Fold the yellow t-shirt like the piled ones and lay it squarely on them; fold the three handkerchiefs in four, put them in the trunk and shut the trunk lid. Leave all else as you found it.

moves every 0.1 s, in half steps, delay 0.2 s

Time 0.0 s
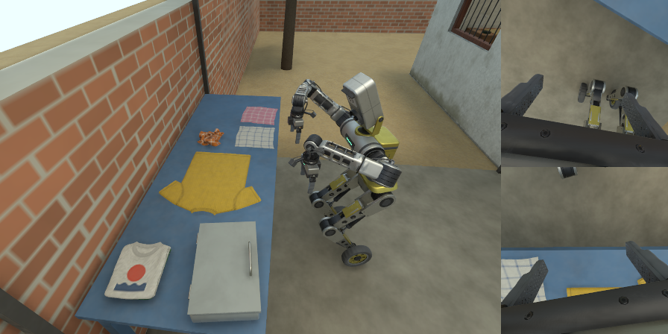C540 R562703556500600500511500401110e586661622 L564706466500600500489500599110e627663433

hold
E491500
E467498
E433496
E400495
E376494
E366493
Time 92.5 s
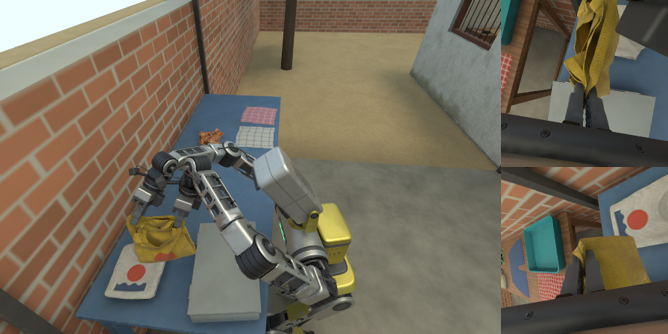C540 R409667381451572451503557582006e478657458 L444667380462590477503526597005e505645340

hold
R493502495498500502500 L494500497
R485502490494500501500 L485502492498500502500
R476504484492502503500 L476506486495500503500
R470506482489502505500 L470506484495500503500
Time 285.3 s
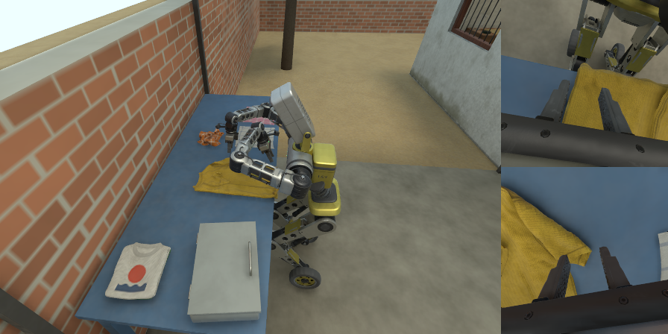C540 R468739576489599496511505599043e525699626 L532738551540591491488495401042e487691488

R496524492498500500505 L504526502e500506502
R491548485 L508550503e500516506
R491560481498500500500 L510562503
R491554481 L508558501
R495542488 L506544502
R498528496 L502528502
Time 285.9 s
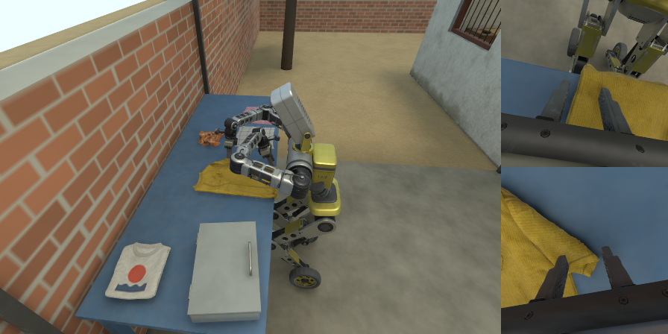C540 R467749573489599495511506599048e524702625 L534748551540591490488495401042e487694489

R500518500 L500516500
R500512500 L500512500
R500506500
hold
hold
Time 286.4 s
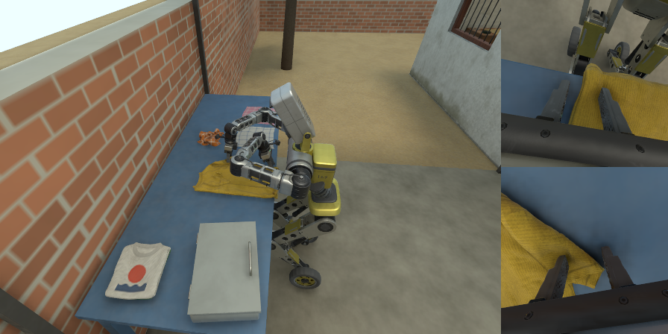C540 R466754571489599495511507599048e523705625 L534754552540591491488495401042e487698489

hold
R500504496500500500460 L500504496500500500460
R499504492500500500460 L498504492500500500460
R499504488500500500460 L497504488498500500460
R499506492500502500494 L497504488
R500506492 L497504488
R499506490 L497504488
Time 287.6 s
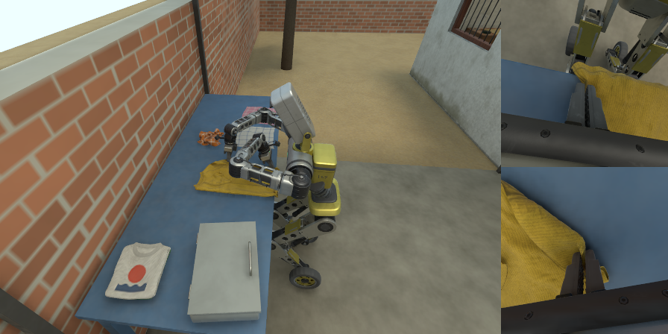C540 R466754568488599494512507599006e522706623 L534754548540591491489495401002e486698487

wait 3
R500496500 L500498498
R500486498 L500494496
R500472494 L500486496
R499460492 L500478496e497482490
R497452486 L498476492502500500500
R497452480502500500500 L497476488
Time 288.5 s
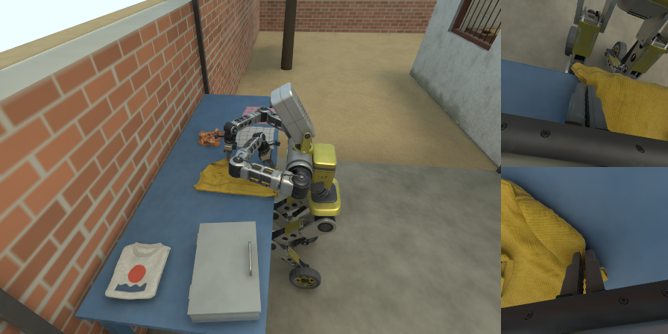C540 R466750567489599494512507599006e521704623 L534752548540591490489495401002e486698486

R496454474 L499476486504500498500
R496456468504500500500 L499478484506500498500
R496460462506500498500e472468466 L497480480506500500500
R495466460506500498500 L496482476508500499500
R493470456506500500500 L498484476510500499500
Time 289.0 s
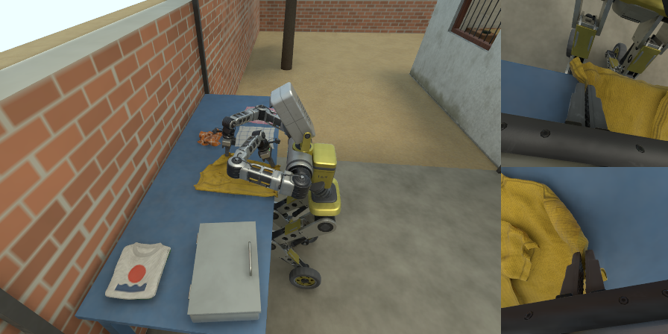C540 R465738561489599497512505599006e517698618 L533745544540591494488498401002e484694482

R493476452508500499500 L498486474512500497500
R493480450510500499500 L496490472514500497500
R493486450510500499500 L496492472516500497500
R493492448510500499500 L496496472518500499500e492504440
R493500448510500499500e476476441 L496500472518500499500
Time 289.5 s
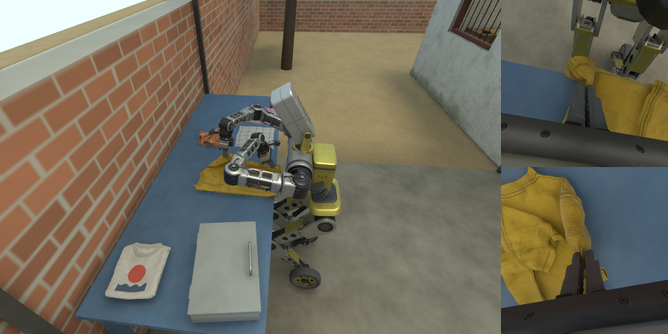C540 R463731548490599504512497599006e509692606 L533742537541591504489509401002e481694470

R493506450512498499500e482470443 L498502472518500497500
R493510452512500499500e482480441 L498506474518500497500
R495518454512500499500e482494443 L496508474518500499500
R495524458510500499500 L496512476518500499500
R496530462510500499500 L497514480516500497500
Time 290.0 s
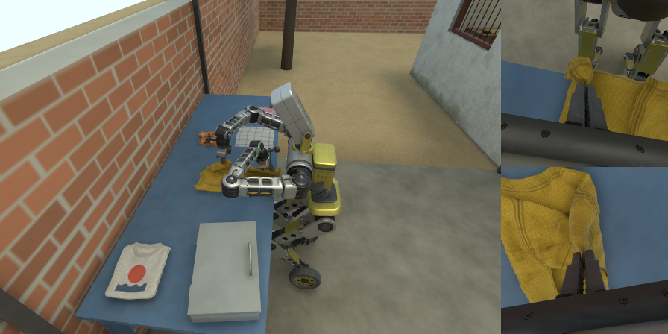C540 R461732535491599515512487598006e502686591 L532742530543588519489526404002e480697454

R496534466510500499500 L497518482514502497500
R496538472508500499500 L499520484512500499500
R497540478506500500500 L499520486510500499500
R497542484 L499520492508500499500
R497538490502500500500 L500520494
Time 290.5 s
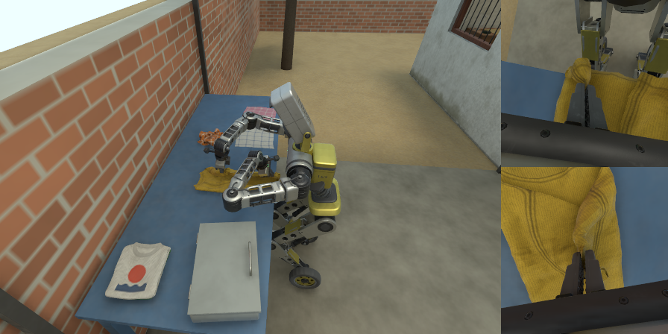C540 R460741526492597523511478597006e499688577 L531747525544584531490539409002e482704441

R500530496 L500516498502500500500
R500522498 L500510500
R500512498 L500506500
hold
hold
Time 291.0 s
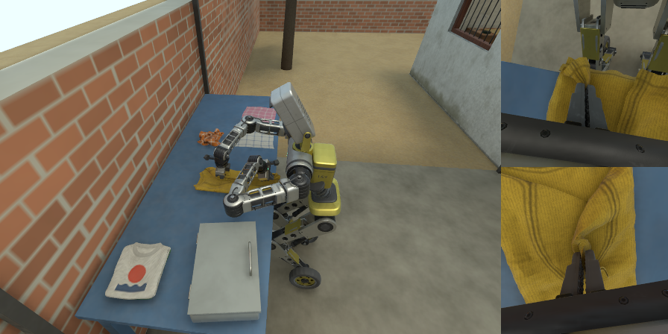C540 R460749524492597525511476596006e498693574 L531751524545583533489542410002e483708437

hold
R500498500498500500540 L500498498496500500540
R500498496494500500540 L500494496488500501540
R499498488488500501528 L501492492482500503540
R499496480484500501500 L501494484476500503515
R496494472482500501500 L500496472470500504500
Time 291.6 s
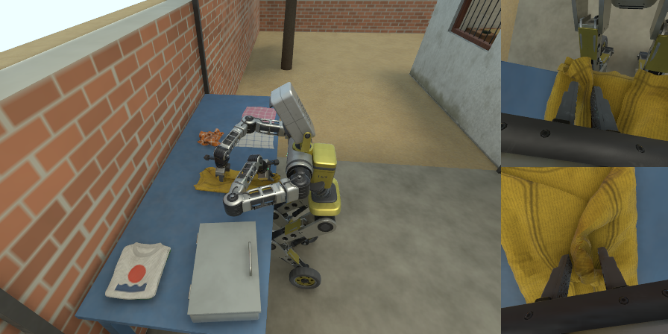C540 R460749523492597523511478597046e498693575 L531750523544584530489538408035e483707438

R496494464482500503500 L500496464466500504500
R496492464484500503500 L500494462470500502500e497470514
R494490468486500501500 L498494464476500502500e500472506
R495490476488500501500 L496494472482500503500
R495492484492500501500 L497494482488500503500
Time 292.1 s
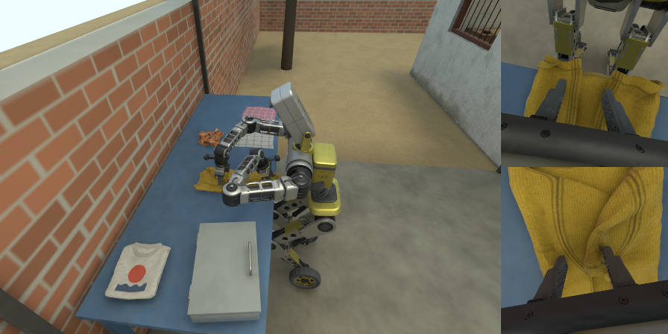C540 R459747516490599508512493599051e498694575 L531749516542591507489513401050e481700445

R498492492 L499494492
L500498496
hold
hold
R498492506 L498492494498498500500
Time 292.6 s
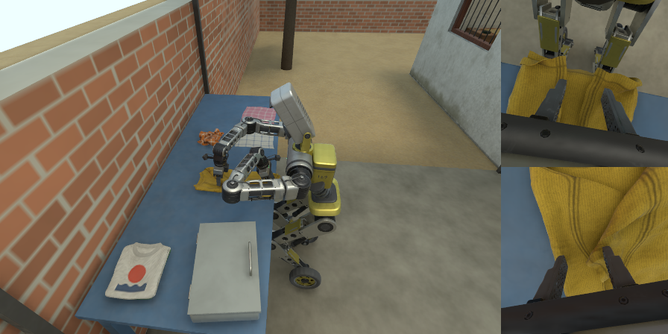C540 R458745512490599502512500599051e498694574 L531747511540592499489504401050e481696445

R497484510498504500500 L495482484496496500500
R497474516498508500500 L490472475496494500500
R495466520500510500500 L486466467494494502500
R494464524500514498500 L480462463492490504500
R492464529498518498500 L476462461490488505500
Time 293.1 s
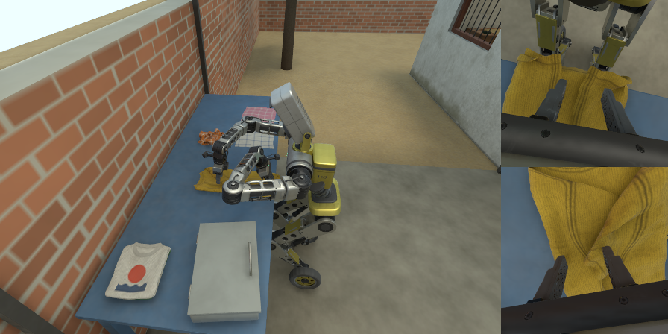C540 R457742514490599501515500599051e498693576 L530744508540592498491502400050e482694441

R492472531498520498500 L472468464492486504500
R492480531498522498500 L470476468492484504500
R490486533498524498500 L464480468492482506500
R490486537498528498500 L458482469493480508500e522482461
R490488539498532500500 L452484471493478508500e523480458
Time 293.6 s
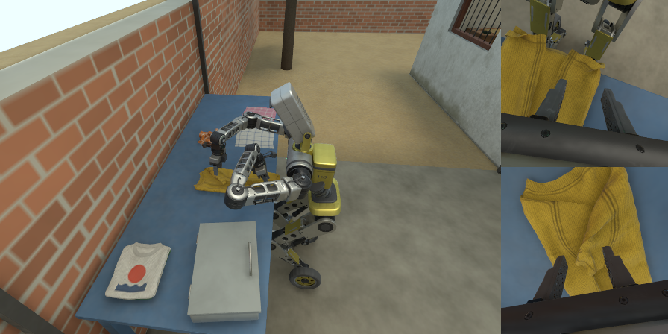C540 R455734521492600501531502595051e499689581 L523735498537593496503494400050e487689430

R488490539498534500500 L446486473493476508500e522486465
R489492541496534498500 L440486474493474510500e518496471
R489492541496536498500 L436486476493472512500e516496475
R488492539498538498500 L434488478493470512500e515494479
R488494535498538498500 L435492482493470512500e509494489
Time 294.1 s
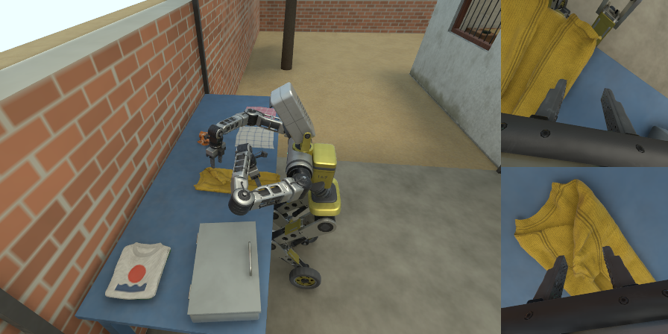C540 R453731532493600501557504582051e501688587 L509730490530595497525489404050e492686420

R488496531498536498500 L435494486493470510500e506494494
R490498527498534500500 L433494490493472510500e502494500
R487498521498532500500 L436496496495472510500e498494506
R487498517498530498500 L440498502495472510500e495494510
R489500511500526498500 L440500506497472508500e493494514
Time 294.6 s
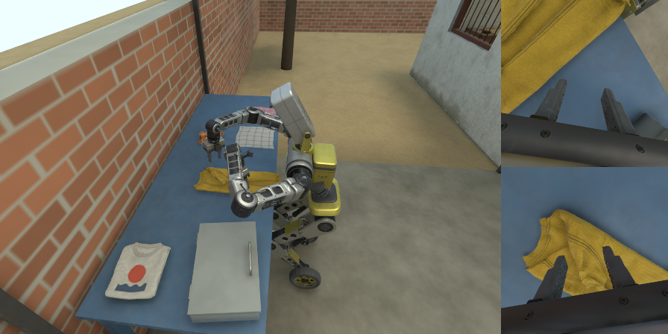C540 R449729541494600500582504558051e502688591 L491728486521598498552487416050e495684417

R488502507500524498500 L440500510497474508500
R488502507500524498500 L441502514497472508500
R488504507498524498500 L441502516497472510500
R488506507498524498500 L441504518499472510500
R488506505500522498500 L441506520499470508500
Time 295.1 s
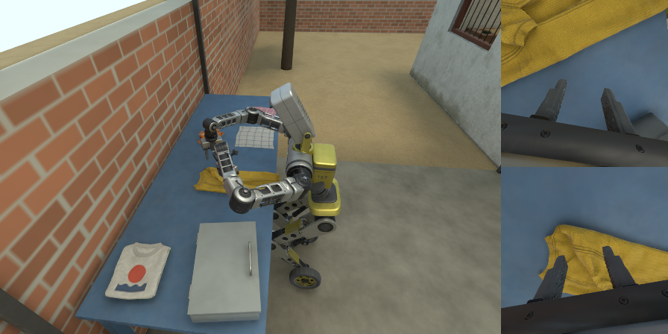C540 R446729544496600501594504535051e502688590 L475728488514599498573489433050e493683422

R488506505500520498500 L441506522498470506500
R488506505500520498500 L439506522499472508500e486492535
R488508505500520498500 L441506524499474508500
R488508503500518498500 L441506524500476506500
R488510503500518498500 L443510524500478504500
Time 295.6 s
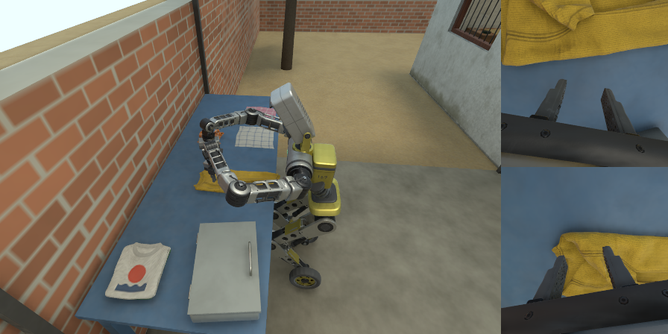C540 R443731546498600500599502515051e501688588 L459729493507600499589493455050e488682430

R488510503500516498500 L443510524498478504500
R486510503500514498500 L445510523498480502500
R486510501500512498500 L447512523500484502500
R486514497500512498500 L449518525500486502500
R488518495500510498500 L452522527500486500500
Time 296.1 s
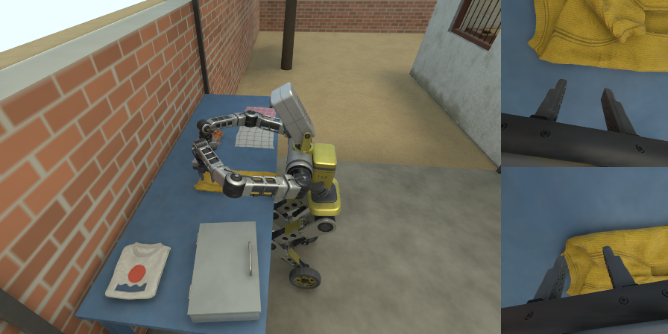C540 R440734546500600500600500499051e500689584 L443731499504600499597496475050e484684442

R488518495500508498500 L456524527500488500500
R488518493500506498500 L459522525500490502500e495510554
R490514493500506498500 L469518520500494502500
R494510494 L477512515500496502500
R496504498
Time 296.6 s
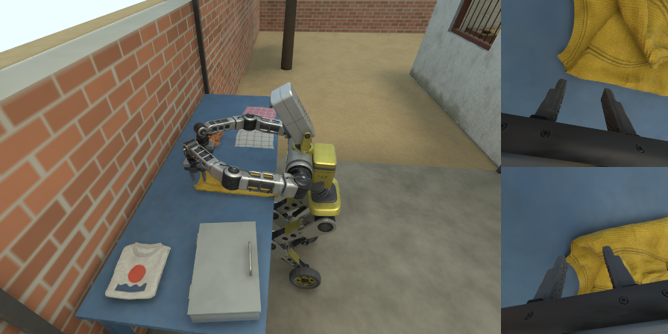C540 R436738545503600500599497490051e498692578 L431737506504600500599496487050e482688457

L496502502
hold
hold
R496524498500500498503 L496526500500500498503
R492550499500500496500 L492550499500500496500
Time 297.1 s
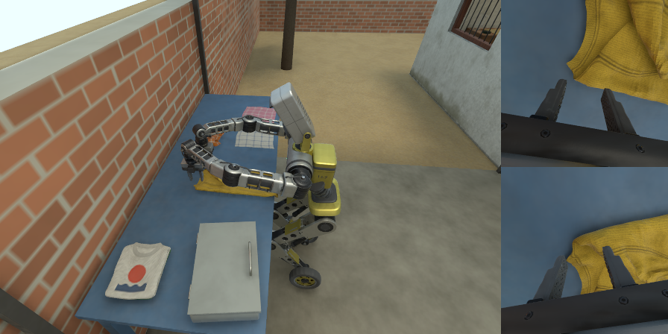C540 R435739544503600500599497489051e498693576 L428739508503600500599497488050e481689462

R490562499500500494500 L488562501500500494500
R492556499500500494500 L488554501500500496500
R494542498 L494542500500500498500
R498528500 L498528498
R500516502 L500516500
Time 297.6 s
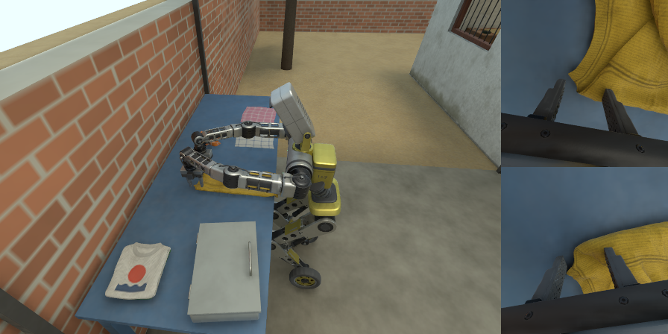C540 R433752544507600499599493489054e497699570 L426751508507600499599493488053e481696467

R500512502 L500512502
R500508500
hold
hold
R504506500500500500460 L506504500500500500460
R512506499500500500460 L512504499500500500460
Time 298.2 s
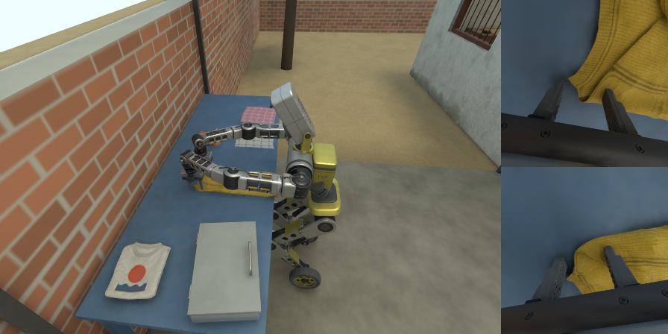C540 R433755544507600499599493489054e497701569 L426755508507600499599493489053e481698467

R514508499500500500463 L514502499500500500460
R514510499 L514506497500500500493e498490476
R516510499500500500500 L516506497500500500495
R518510497 L518506497
R512510499 L512506497
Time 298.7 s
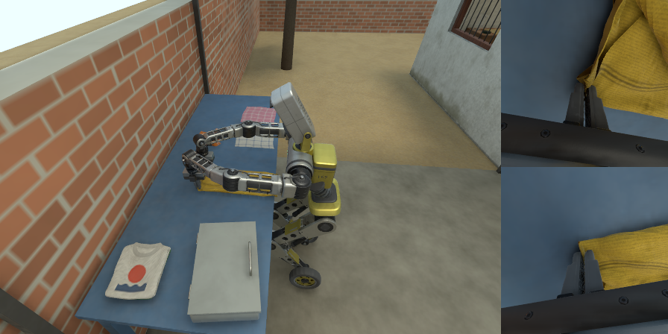C540 R436754544507600499599493489004e497700575 L428754508506600499599494488006e480697463

R506510500
hold
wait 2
R502504500500500500500 L500502498
R500500500 L498498498500500500500
R496492500500500502500 L496490500500500502500
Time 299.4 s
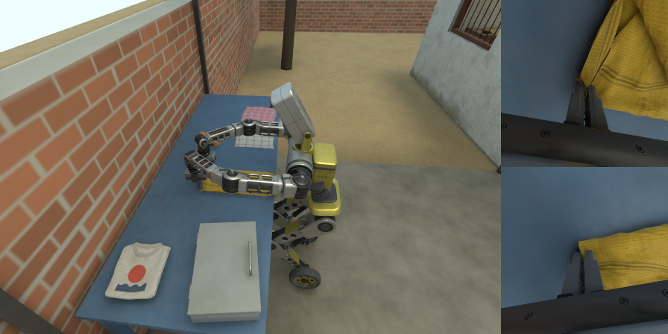C540 R438754543506600499599494489004e498700578 L431754508506600500599494488004e480696459

R492486501500500504500 L492484501500500504500
R486484503501500508500 L488482501500500506500
R480486503503500510500 L482484501501500508500
R476488502503500510500 L480488501501500510500
R474490502501500510500 L478492501501500510500
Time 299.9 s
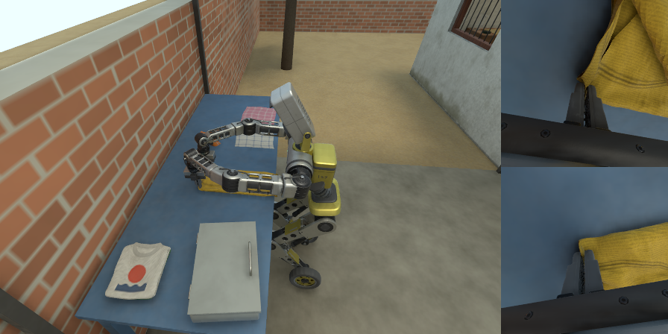C540 R436752544503600499599497489004e498699579 L429751508504600500599496488004e480695459

R472492504501500510500 L476494502501500510500
R472496504501500510500 L474494504501500510500
R474498500503500510500 L474496502501500510500
R476498502502500508500 L476498502502500508500
R480498501500500506500 L482500501500500506500
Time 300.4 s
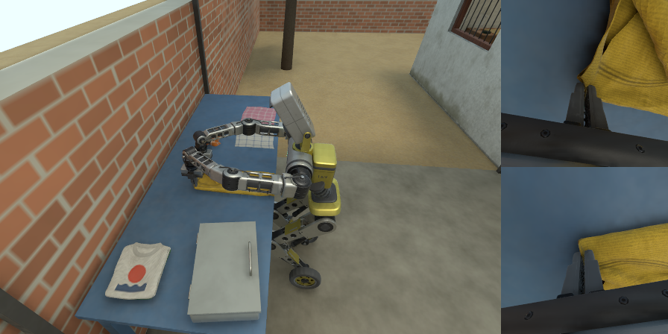C540 R429749544494600500599506489004e497697575 L423749508495600500599505488004e481694461

R486500501500500504500 L486500501500500504500
R492502501
L498500500500500502500
hold
hold
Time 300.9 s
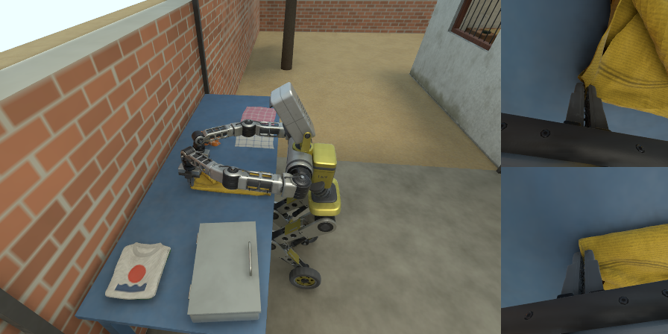C540 R425749545490599501599510489004e497697571 L418749508490600501599510488004e481694463

hold
R494502500500500504500 L494504500500500502500
R488502503500500506500 L488504501500500506500
R484494503501500508500 L484496501501500510500
R486482501501500510500 L486480501503500510500
R494462500501500508500 L494460500502500508500
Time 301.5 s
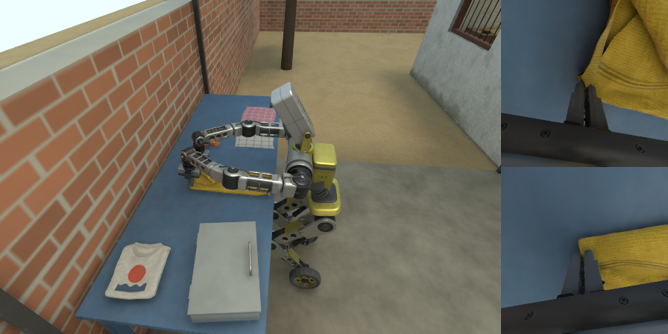C540 R424750545488599502599513489004e497698571 L417749509488599501599512488004e481694463

R502446500 L504444500
R512438499500500502500 L514436497e505458492
R520440497 L522438497
R528442498500500502500 L528440496500500502500
R534444496 L534444496500500502500
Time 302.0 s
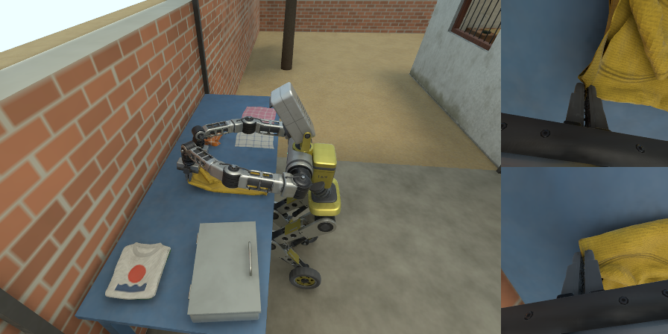C540 R423739545482598502598518489004e498692574 L417738509482598503598518488004e481688461

R542448495500500502500 L542446495500500502500
R548452495500500502500 L550450495500500502500
R552456495500500504500 L556452492500500504500
R556458493 L560456492
R562464492500500502500 L564462492500500502500e519470459
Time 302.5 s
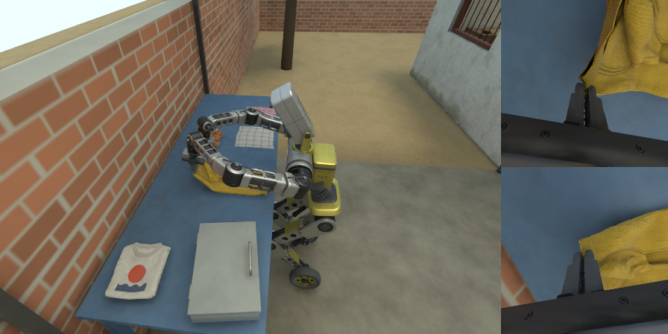C540 R433724544480598502597520489004e501684584 L427723507480598503597520489004e484679451

R566468492500500504500 L568468494500500504500e520470461
R564474494500500504500 L568474494e520476463
R558480494500500502500 L562480492500500502500
R546488495500500502500 L548488493500500502500
R534492496 L534492496
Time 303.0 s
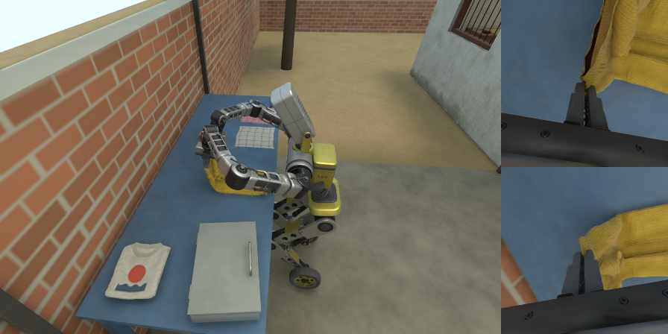C540 R449715542476597502596524489004e506678595 L444713506476597503596524489004e489671440

R518498497 L518496499
hold
R500500500
hold
R500500500
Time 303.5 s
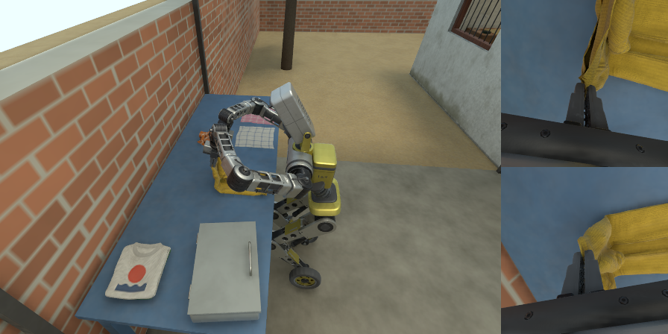C540 R457713541475597503596525489004e508677598 L452711504475597503596525489004e491670436

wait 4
B499500500
B492500501
B478500503
L504498500500500502500 B463500504
B454500505
B454500506
